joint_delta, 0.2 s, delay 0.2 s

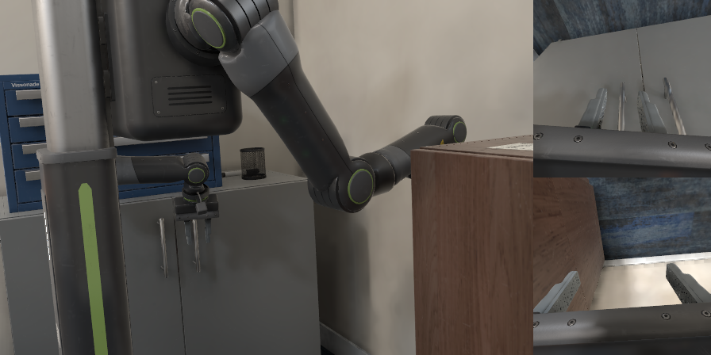R joints 35 -8 72 -4 -105 11, 579 -108 687, 2 0 -100, 0 100 0, 110. L joints -30 34 120 11 -84 86, 230 460 621, 9 34 -94, -97 26 0, 38. Torso joints 609. Camera -227 -1019 989, 41 90 -14, 91 -42 -6

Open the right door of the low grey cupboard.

R500500500500501500500 L510603418591581520495
